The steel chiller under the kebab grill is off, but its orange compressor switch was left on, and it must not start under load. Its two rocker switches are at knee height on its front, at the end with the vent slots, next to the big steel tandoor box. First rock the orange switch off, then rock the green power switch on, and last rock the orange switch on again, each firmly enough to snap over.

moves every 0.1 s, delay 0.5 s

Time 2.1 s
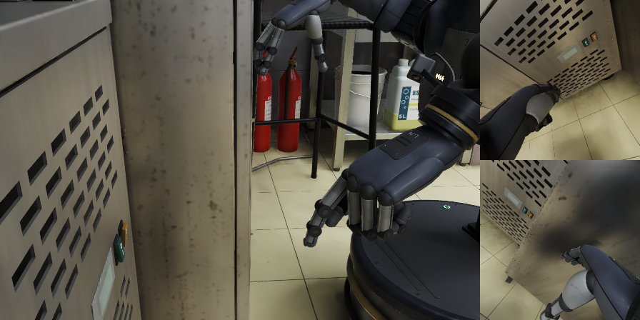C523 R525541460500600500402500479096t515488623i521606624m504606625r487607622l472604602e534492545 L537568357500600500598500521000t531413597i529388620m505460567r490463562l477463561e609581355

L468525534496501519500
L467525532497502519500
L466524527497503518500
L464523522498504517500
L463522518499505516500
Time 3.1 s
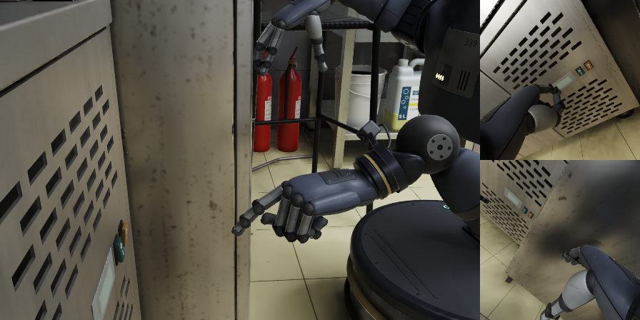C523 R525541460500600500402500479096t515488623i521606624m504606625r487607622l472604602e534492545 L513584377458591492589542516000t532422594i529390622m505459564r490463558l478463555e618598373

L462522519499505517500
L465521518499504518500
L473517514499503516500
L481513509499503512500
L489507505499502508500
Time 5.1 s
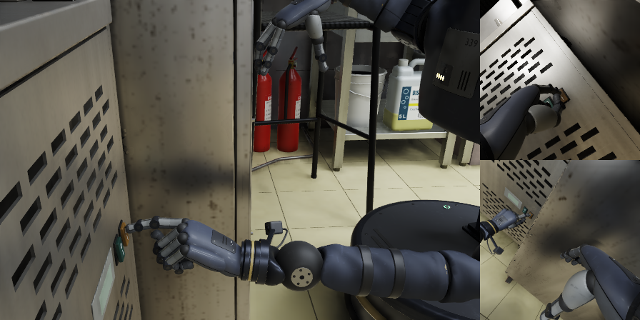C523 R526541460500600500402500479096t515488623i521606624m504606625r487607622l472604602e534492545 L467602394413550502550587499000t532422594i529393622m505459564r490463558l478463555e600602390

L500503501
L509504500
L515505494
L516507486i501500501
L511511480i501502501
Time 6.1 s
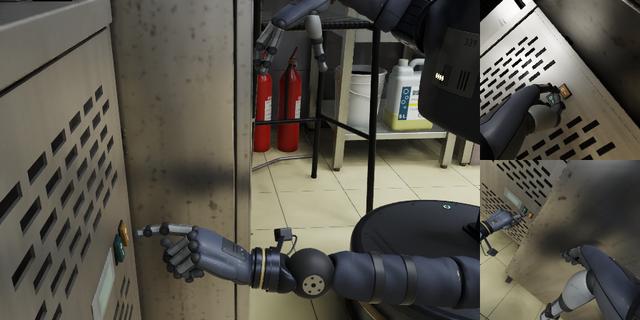C523 R525541460500600500402500479096t515488623i521606624m504606625r487607622l472604602e534492545 L471604392414551501551586499000t532422594i528388620m505459564r490463558l478463555e604603388

L487500500
L487500500
hold
L491502500i499496499
L490502501i498495499
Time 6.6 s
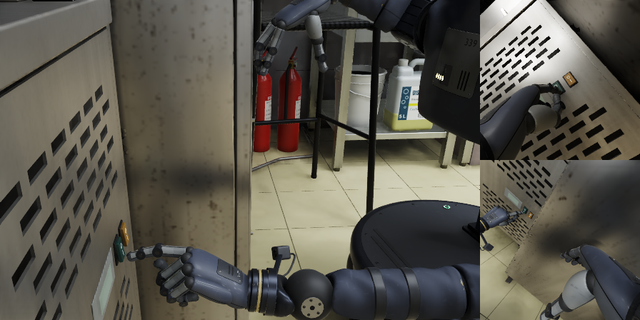C523 R525541460500600500402500479096t515488623i521606624m504606625r487607622l472604602e534492545 L469608384414551501551586499000t532422594i529390621m505459564r490463558l478463555e603599382

Li498494499
hold
L492503500i499491498
L500503500i499492498
L508503502i500492497
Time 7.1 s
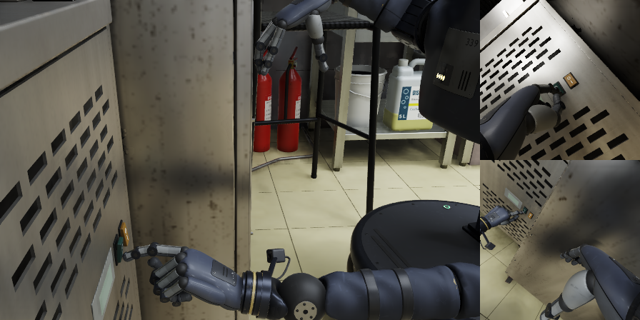C523 R526541460500600500402500479096t515488623i521606624m504606625r487607622l472604602e534492545 L468607384412548502548588499000t532422594i530395622m505459564r490463558l478463555e600598382

L513500507i501494498
L514499514i501499499
L508500518i501502500
L502501520
L496500515
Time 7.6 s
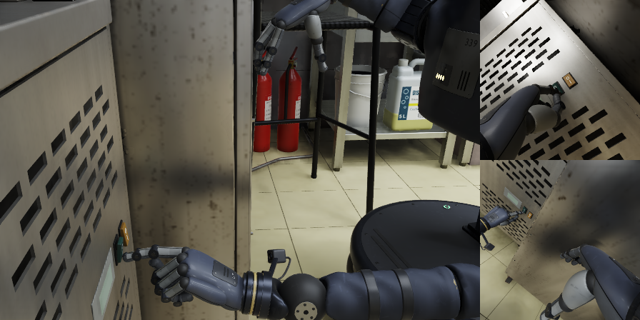C523 R525541460500600500402500479096t515488623i521606624m504606625r487607622l472604602e534492546 L468608385413549502549587499000t532422594i527391622m505459564r490463558l478463555e600599383

L491500510i500501501
L488500504
L487500502
L487499500
L488500499
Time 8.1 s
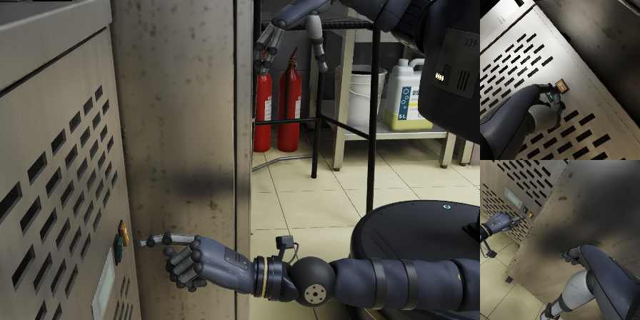C523 R525541460500600500402500479096t515488623i521606624m504606625r487607622l472604602e534492545 L472608393414551501551586499000t532422594i529390621m505459564r490463558l478463555e605603389

L489501499
L490502499
L490503500i499495498
Li499494498
L492503500i499493497
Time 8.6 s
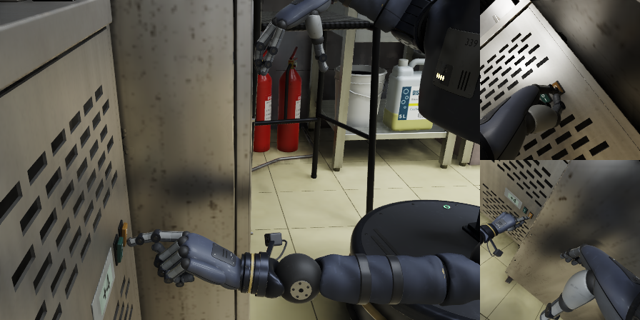C523 R526541460500600500402500479096t515488623i521606624m504606625r487607622l472604602e534492545 L467608394413550501550587499000t532422594i529394623m505459564r490463558l478463555e600602391

L500503500i500492497
L511502501i500491497
L528498499
L541495496i501499500
L544494494i501502501
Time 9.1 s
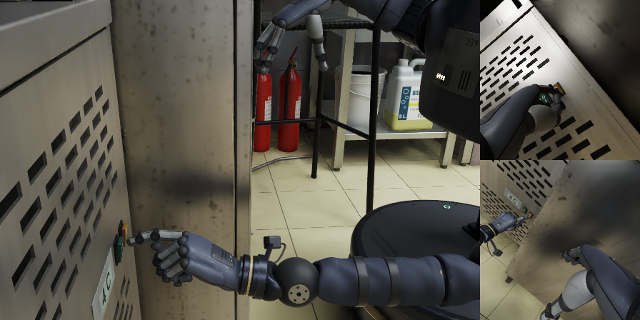C523 R526541460500600500402500479096t515488623i521606624m504606625r487607622l472604602e534492545 L467607394412548502548588498000t532422594i528396623m505459564r490463558l478463555e599601390

L541493494i501503501
L531493496i500502501
L520495498
hold
L502500500
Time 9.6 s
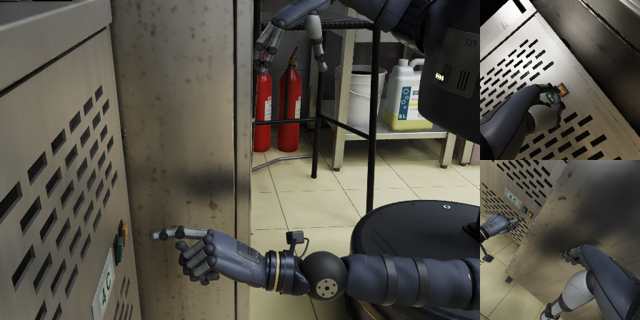C523 R525541460500600500402500479096t515488623i521606624m504606625r487607622l472604602e534492545 L479607394414551501551586499000t532422594i529387620m505459564r490463558l478463555e610605390

hold
hold
Lt500502502
Lt499515515i498501501m500502511r500502504l500500501
Lt494547531i495503502m500490540r499501529l502505511
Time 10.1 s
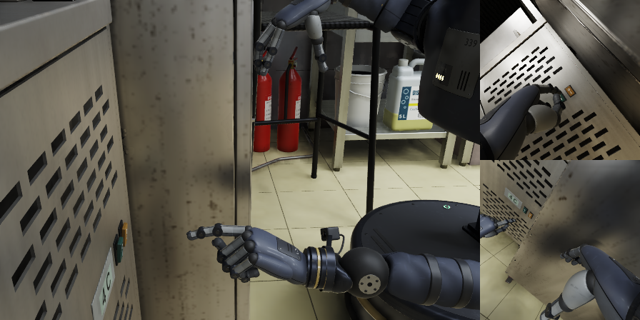C523 R525541460500600500402500479096t515488623i521606624m504606625r487607622l472604602e534492545 L491604392414552501552586499000t532422594i529390621m505459564r490463558l478463555e624606388

Lt489573528i493505503m499459557r497474557l500494540
Lt487567515m499436546r497436557l496460552
Lt488548499i497502501m499445521r498436533l491429533
Lt492524495l496443509
Lm500489499r500483498l497472495
L500500500r500490498l501493497
Ll500496498
